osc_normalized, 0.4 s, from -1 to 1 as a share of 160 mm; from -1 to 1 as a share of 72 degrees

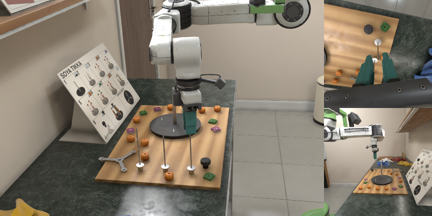R 622 370 990, 0 0 -100, -35 94 0, 22. Base. Camera 475 1346 1494, 20 -89 -41, -98 -20 -6

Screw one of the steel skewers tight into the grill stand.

[0.001, -0.002, -0.271, 0.000, 0.001, 0.003, 0.53, 0.000, 0.000, 0.000]
